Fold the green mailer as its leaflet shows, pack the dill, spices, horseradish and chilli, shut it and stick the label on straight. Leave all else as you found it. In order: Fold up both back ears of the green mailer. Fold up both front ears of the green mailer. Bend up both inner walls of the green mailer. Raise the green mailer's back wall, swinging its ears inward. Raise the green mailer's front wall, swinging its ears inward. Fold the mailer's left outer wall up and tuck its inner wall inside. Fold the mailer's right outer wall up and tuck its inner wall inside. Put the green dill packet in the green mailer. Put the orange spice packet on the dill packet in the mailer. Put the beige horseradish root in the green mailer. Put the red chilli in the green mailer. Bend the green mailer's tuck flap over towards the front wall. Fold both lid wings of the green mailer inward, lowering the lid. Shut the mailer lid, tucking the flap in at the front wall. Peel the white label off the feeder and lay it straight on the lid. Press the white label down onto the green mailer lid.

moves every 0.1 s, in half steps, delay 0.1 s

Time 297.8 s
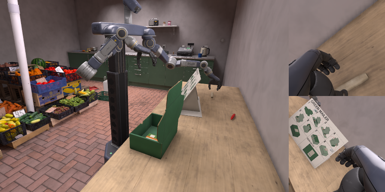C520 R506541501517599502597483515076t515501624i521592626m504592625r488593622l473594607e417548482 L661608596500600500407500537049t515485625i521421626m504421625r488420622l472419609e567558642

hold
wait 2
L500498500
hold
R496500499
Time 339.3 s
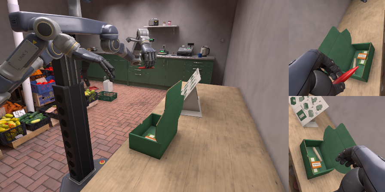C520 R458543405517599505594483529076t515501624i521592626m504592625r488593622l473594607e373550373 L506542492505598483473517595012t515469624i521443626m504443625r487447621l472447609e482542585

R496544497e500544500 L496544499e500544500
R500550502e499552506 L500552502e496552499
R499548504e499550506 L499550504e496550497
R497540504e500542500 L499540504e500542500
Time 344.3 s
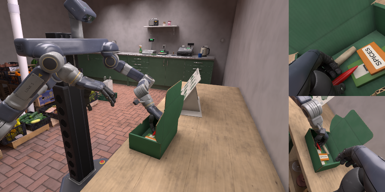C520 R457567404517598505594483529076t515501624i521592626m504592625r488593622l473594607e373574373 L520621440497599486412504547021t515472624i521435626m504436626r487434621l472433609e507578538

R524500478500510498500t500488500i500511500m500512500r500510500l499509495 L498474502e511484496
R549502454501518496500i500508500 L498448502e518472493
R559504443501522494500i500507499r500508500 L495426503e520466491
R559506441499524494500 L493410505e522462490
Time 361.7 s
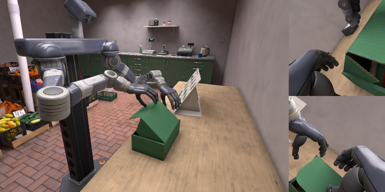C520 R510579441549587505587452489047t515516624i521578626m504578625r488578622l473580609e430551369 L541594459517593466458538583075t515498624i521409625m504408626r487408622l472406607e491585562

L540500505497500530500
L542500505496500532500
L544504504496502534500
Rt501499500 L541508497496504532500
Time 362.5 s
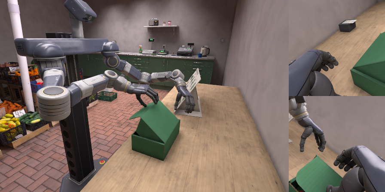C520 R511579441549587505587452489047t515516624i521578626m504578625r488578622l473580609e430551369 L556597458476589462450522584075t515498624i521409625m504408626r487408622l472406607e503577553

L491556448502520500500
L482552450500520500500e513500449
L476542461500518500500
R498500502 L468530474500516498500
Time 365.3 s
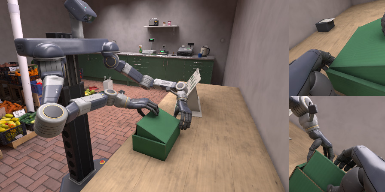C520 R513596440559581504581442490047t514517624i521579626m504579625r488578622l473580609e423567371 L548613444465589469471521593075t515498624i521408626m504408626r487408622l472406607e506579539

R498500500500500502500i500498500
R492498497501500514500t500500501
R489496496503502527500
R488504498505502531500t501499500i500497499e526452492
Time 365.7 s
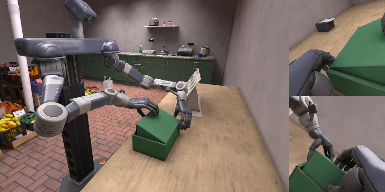C520 R512596440553585504584448489047t514517625i521579626m504579625r488578622l473580609e425563370 L548613444465589469471521593075t515498624i521409625m504408626r487408622l472406607e506579539

R487516502505500529500e523460496
R489526502502500521500m500498499
R491532503502500513500
R491536503501500506500i500500501m500496500 Li500499500
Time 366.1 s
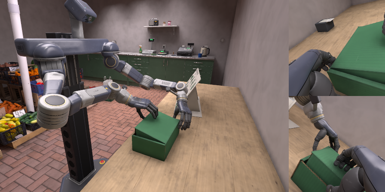C520 R509600440537593506593464488047t515516624i521577625m504580625r488578622l473580609e428559370 L548613444465589469471521593074t515498624i522410626m504408626r487408622l472406607e506580539

R493534503i500501501m500496500 Li499499500
R495522503m500495500 Li499499500
Li499499500
Li500499500
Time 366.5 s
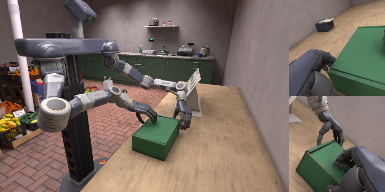C520 R508605440536593506593465488047t515516624i521577626m504579625r488578622l473580609e427562371 L548613444465589469471521593075t515498624i521409626m504408626r487408622l472406607e506580539

hold
R498500502m500495500 L502496498
R496478499e507474495 L521480498500496500500
R494454497t500504500i500495500m500494500r500495500l500497500 L538462501500492500500
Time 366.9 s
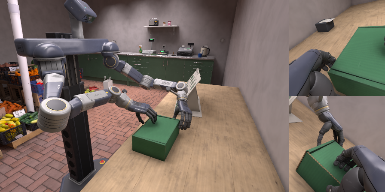C520 R508604440535593506593466488046t515516624i521577626m504576625r488578622l473580609e427560371 L550611444465588469470521593075t515498624i521408626m504408626r487408622l472406607e507578538

R483442491500496502500t500505500i500494500m500494500l500496500 L536442515500488500500
R472450485497494504500t500505500i500494500m500495500r500494500l500496500 L522434524500488500500
R480468488t500504500i500496500r500495500l500496500e475502490 L509454520500492498500e506482521
Rt500501500i500499500m500499500l500495500e477552504
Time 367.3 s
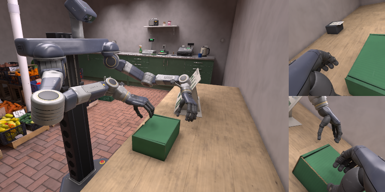C520 R504594438534594506594467491034t515521624i521570626m504570625r488572622l473576609e424555367 L556600447468589466463521591075t515498624i521408626m504408626r487408622l472406607e509573541

Rt500504499i500497499m500498499e479572515 L498498500
R500500498500500500500t500502500i500499500m500499500e480570521
Rt500503500i500498500e481570525
R498498502t500506499i500496499m500499500e483570529
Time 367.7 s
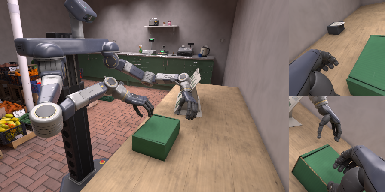C520 R505594437533594506594467491030t515524624i521569625m504569625r488570622l473572609e420566370 L556600447468589467463521591075t515498624i521408626m504408626r487408622l472406607e509573542

Rt499500500i500501500m500501500e484566534
Rt500498500m500501500e484562536 L498498502t500498500i500501500m500501499r500502500l500502501
R480490486500496502500e471536515 L495476515500496498500t500489500i500509500m500509499r500510500l500510502
R455474468497490504500e453496481 L489444537501490496500t500487500i500511500m500512500r500512500l500512502
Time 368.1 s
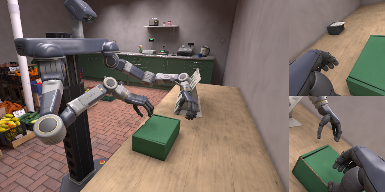C520 R504594437533594507594468491029t515525624i521569625m504569625r488570622l473572609e417581378 L556599448468589466463521590073t515497624i521409626m504409625r487409622l472407608e509573542

R438464459497488506500e439472465 L469432549503490492500t500488500i500511500m500512500r500512500l500513500
R434462458497486506500e433462464 L447442556504496489500t500489500i500511500m500512500r500512500l500510500
R436464458495486505500 L431454557506500487500t500491500i500512500m500511500r500511500l500509500
R438466459495488505500 L425462558509504485500t501500500i500502500m500501500r500505500l500503500
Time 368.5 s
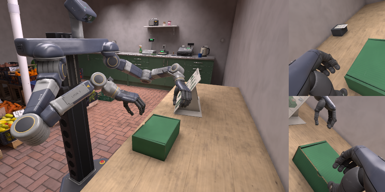C520 R490585427529596507596471503030t515524624i521569625m504569625r488570622l473572609e400575370 L546586460478592468460521589038t515480624i521427626m504427625r487427622l472425610e504572558

R440464459497488508500 L421464557509504485500t500502500i500502500m500501500e467496561
R439464457497486508500 L418464559509504485500t500497500i500503500m500503500r500501500l500501500e463494562
R438464459497486506500 L418462561507506485500t500496500m500504500e462492556
R438464459497486506500 L418462559507506485500t500498500i500502500m500501500
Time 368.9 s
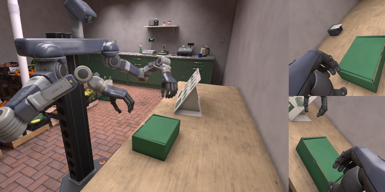C520 R478578418524597506596475512030t515524624i521569625m504569625r488570622l473572609e387569367 L531579472488596473464521591035t515479624i521430626m504429625r487429622l472427609e498571568

R438466459497486508500 L420464559509504483500t500495499i500503499m500502499
R438466459497486508500 L420464559509504483500t500498500i500500499m500501500
R438466459497486508500 L420464559509506485500i500499500e457482545
R440464459497486508500 L420464559509506485500e457478545
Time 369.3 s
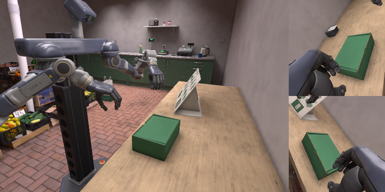C520 R464571409519598506595480522030t515524624i521569625m504569625r488570622l473572609e371564369 L514571485500598479469520593029t515475624i521432625m504431625r487430622l472428610e488570579

R456476472 L444474541506504491500
R481490491500496502500 L477490516503502496500
L497498504
hold
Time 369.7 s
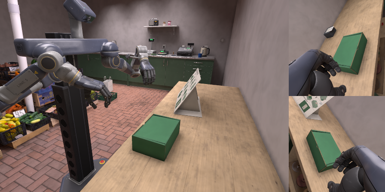C520 R457566404517598505594482528030t515524624i521569625m504569625r488570622l473572609e363563371 L505567492506598483472518594030t515476624i521430625m504431625r487430622l472428610e481567585

hold
hold
L496498501
R495498503 L494498501
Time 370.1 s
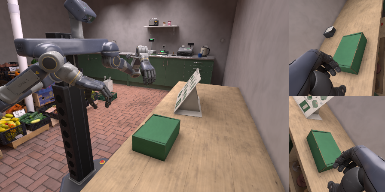C520 R457566404516598505594483528030t515524624i521569625m504569625r488570622l473572609e364563371 L505567492505598483472518594030t515476624i521430625m504431625r487430622l472428610e481567585

hold
hold
hold
B505496504
B517489513
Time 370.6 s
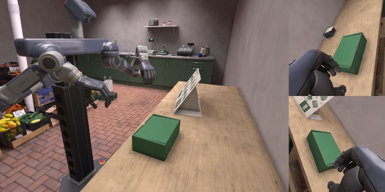C520 R457566404516598505594483528030t515524624i521569625m504569625r488570622l473572609e364563370 L504567492505598483472518594030t515476624i521430625m504431625r487430622l472428610e481567585

B529481522
B536477527
B534478525
B525484518
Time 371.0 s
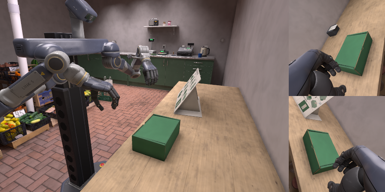C520 R468566396516598506593483534030t515524624i521569625m504569625r488570622l473572609e377563358 L510567487506598483467518592030t515476624i521430625m504431625r487430622l472428610e482567578

B511493508
hold
hold
hold
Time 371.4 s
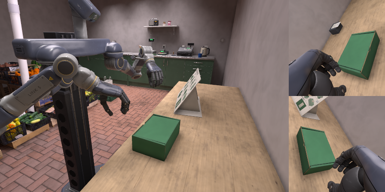C520 R475566392516598507591483537030t515524624i521569625m504569625r488570622l473572609e384563350 L514567483507598483464518591030t515476624i521430625m504431625r487430622l472428610e482568575

hold
hold
hold
hold
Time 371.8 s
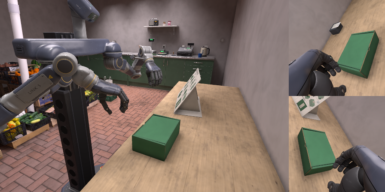C520 R475566391516598507591483537030t515524624i521569625m504569625r488570622l473572609e385563350 L514567483507598483464518591030t515476624i521430625m504431625r487430622l472428610e482567574

hold
hold
R526504468501506496500t500503500i500497500m500497500r500497500l500497500
R554510434501512494500i500498500m500499500
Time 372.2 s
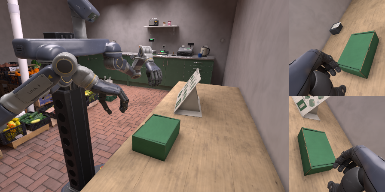C520 R476566391516598507592482536030t515524624i521569625m504569625r488570622l473572609e386564350 L514567483507598483464518591030t515476624i521430625m504431625r487430622l472428610e482567574

R562512424501514494500i500497500m500498500e521512496
R560512423499514492500t500502500e519506495
R558510425497516491500t500506499i500496499m500498500e523504494
R558510425499516492500t500501500i500499500m500499500e527508495
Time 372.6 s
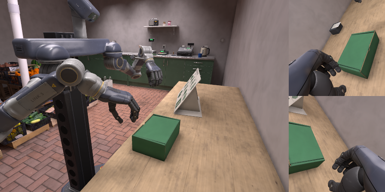C520 R490569374522597506594477526024t515527624i521566625m504567625r488567622l473569609e391565349 L514567483507598483464518591030t515476624i521430625m504431625r487430622l472428610e482567574

R560510425499514492500t500499500i500501500e529510495
R562512424499514492500t500497501e532506493
R562510424500516490500e536504494
R560510425500516490500e538502494
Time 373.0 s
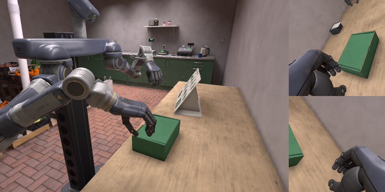C520 R504572357528596503595472515024t515527624i521566625m504566625r488567622l473569609e398566348 L514567483507598483464518591030t515476624i521430625m504431625r487430622l472428610e482567574

R560510425497514491500e540500493
R560508425497514491500e544498494
R562508426499516492500e545498496
R562508426499516492500e549494497
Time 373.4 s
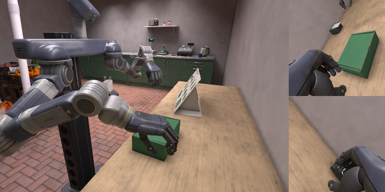C520 R518574340534594500594466505024t515527625i521566625m504566625r488567622l473569609e408566347 L514567483507598483464518591030t515476624i521430625m504431625r487430622l472428610e482567574

R560508425499514492500e551492497
R560508425500514490500e555492500
R562508426498516489500e559492502
R562508426497516491500e564486503
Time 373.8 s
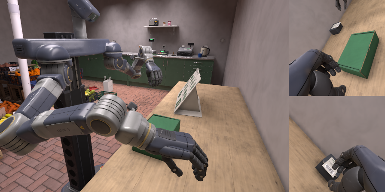C520 R531577325538592497592462496024t515527625i521566625m504566625r488567622l473569609e417565346 L514567483507598483464518591030t515476624i521430625m504431625r487430622l472428610e482567574

R562508426499516492500e570484508
R562506426500516490500e577480512
R560506427498514489500e582474517
R555504433497514491500
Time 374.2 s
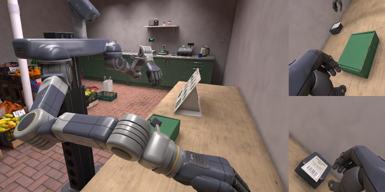C520 R547580307543590492588456484024t515527625i521566625m504566625r488567622l473569609e437559349 L514567483507598483464518591030t515476624i521430625m504431625r487430622l472428610e482567574

R536502456499510494500
hold
hold
hold
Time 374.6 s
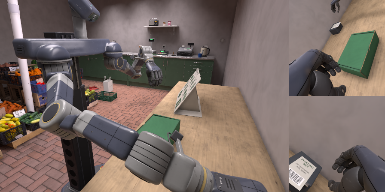C520 R554581299545589490586453480024t515527625i521566625m504566625r488567622l473569609e445556352 L514567483507598483464518591030t515476624i521430625m504431625r487430622l472428610e482567574

hold
hold
R502498502
hold
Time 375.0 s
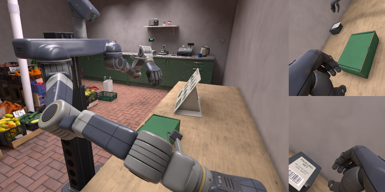C520 R554581299546588489586453480024t515527625i521566625m504566625r488567622l473569609e445556352 L514567483507598483464518591030t515476624i521430625m504431625r487430622l472428610e482567574

R500496502
hold
hold
R500518522494506487500
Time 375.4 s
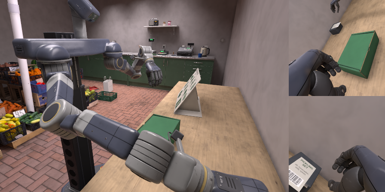C520 R554581299546588489586453480024t515527625i521566625m504566625r488567622l473569609e445556352 L514567483507598483464518591030t515476624i521430625m504431625r487430622l472428610e482567574

R504538545491510472500
R504548556490512466500
R505542554488512465500
R504536547491510472500
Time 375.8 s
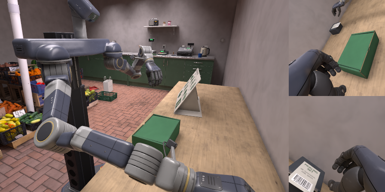C520 R556589309563574478571433477024t515527625i521566625m504566625r488567622l473569609e435576357 L514567483507598483464518591030t515476624i521430625m504431625r487430622l472428610e482567574

R504528537494508479500
R504522533493506481500
R503526529493506482500
R500536522495506485500
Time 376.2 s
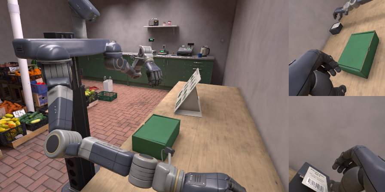C520 R558595315572563471558422477024t515527625i521566625m504566625r488567622l473569609e436590369 L514567483507598483464518591030t515476624i521430625m504431625r487430622l472428610e482567574

R499546518494504489500
R503544509495502493500e536520559
R507538497e534500528
R516526489e539484511
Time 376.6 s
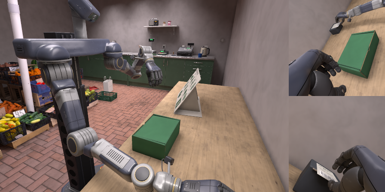C520 R559604318575558468553418477024t515527625i521566625m504566625r488567622l473569609e442596382 L514567483507598483464518591030t515476624i521430625m504431625r487430622l472428610e482567574

R527512486498502500500t500503500i500499500m500499500r500498500l500498500e545470500
R520502491t500504499r500497500l500497500
R504498499500500500500t500502500
R494496501t500504500i500495500m500495500r500496500l500495500
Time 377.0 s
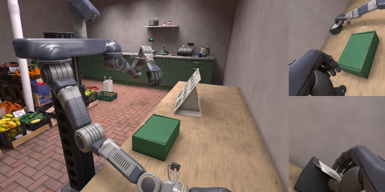C520 R563607316575557468553418478020t515530624i521565625m504565625r488564622l472566609e450592383 L514567483507598483464518591030t515476624i521430625m504431625r487430622l472428610e482567574

R492496501r500495500l500495500
Rt500504500i500495500m500495500r500495500l500495500
R498496500t500504500i500495500m500495500r500495500l500495500
Rt500504500i500495500m500495500r500494500l500494500
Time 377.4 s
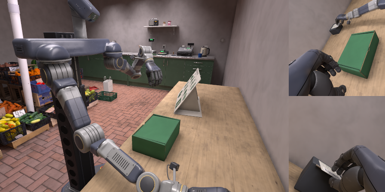C520 R563607316575557468553418477010t515534624i521559625m504559625r488558622l472560609e449593383 L514567483507598483464518591030t515476624i521430625m504431625r487430622l472428610e482567574

R500496500t500505500i500495500m500495500r500494500l500494500
Rt500505500i500495500m500495500r500494500l500495500
Rt500505500i500495500m500495500
Rt500501500i500497500m500499500r500496499l500497500
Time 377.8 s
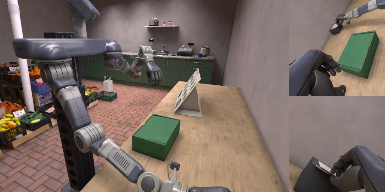C520 R563606316575557468553418478001t515538625i521554626m504554626r488552622l472554610e449592383 L514567483507598483464518591030t515476624i521430625m504431625r487430622l472428610e482567574

Rt500505498i500498499m500499499r500498499l500497500
R498500500t501510496i499496498m500498498r500498499
hold
Ri499495498m500497499l500498500
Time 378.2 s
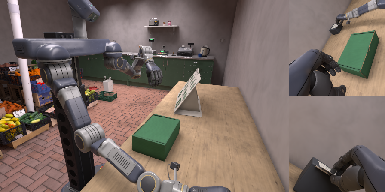C520 R563606316575557468553418478000t515540624i521553626m504554625r487552622l472551610e449592383 L514567483507598483464518591030t515476624i521430625m504431625r487430622l472428610e482567574

hold
Re509500508
hold
R498492500
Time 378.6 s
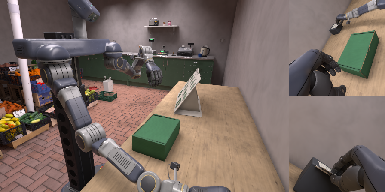C520 R563606316575557468553418478000t515540624i521553625m504554626r487552622l472549610e450592384 L514567483507598483464518591030t515476624i521430625m504431625r487430622l472428610e482567574

R503474496e506494499
R507456495e506490491
R511446496
R509438495
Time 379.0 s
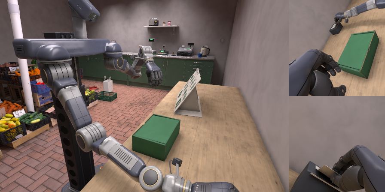C520 R565599315575558468553418477000t515541623i520553625m504553625r488550621l472549610e451591382 L514567483507598483464518591030t515476624i521430625m504431625r487430622l472428610e482567574

R504426499
R498428500
R498444502
R498458502e477478457
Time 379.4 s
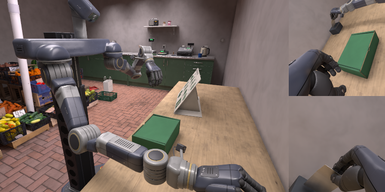C520 R566585314575557467553418478000t515541623i520553625m504553625r488550621l472549610e447588374 L514567483507598483464518591030t515476624i521430625m504431625r487430622l472428610e482567574

R498460502t500506498i500495498m500497498e476472451
R495462503e474468453
R485472516502496502500e480492478
R471484527501492506500e482522509
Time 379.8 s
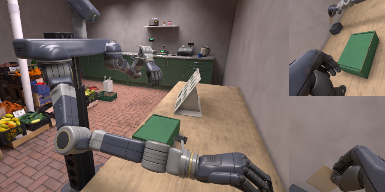C520 R565577315575558468554418479000t515541623i521553625m504553625r488550621l472549610e441583365 L514567483507598483464518591030t515476624i521430625m504431625r487430622l472428610e482567574

R464494530503492509500e482532521
R464492530501492508500
R458494533500492510500
R441492546501488514500
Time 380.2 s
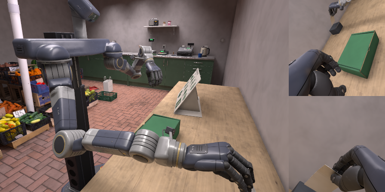C520 R558577321573562472560422481000t515541623i521553625m504553625r488550621l472549610e438589369 L514567483507598483464518591030t515476624i521430625m504431625r487430622l472428610e482567574

R426488562501482518500
R419486567500480520500
R419486569500480522500
R419486569502478523500
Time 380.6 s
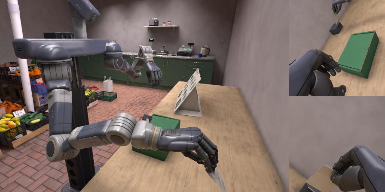C520 R539574336565573482573433491000t515541623i521553625m504553625r488550621l472549610e426596372 L514567483507598483464518591030t515476624i521430625m504431625r487430622l472428610e482567574

R421488569502478523500e463504493
R420488571500478522500e465500492
R420488571502480523500e471500493
R420488571502480523500e475496492
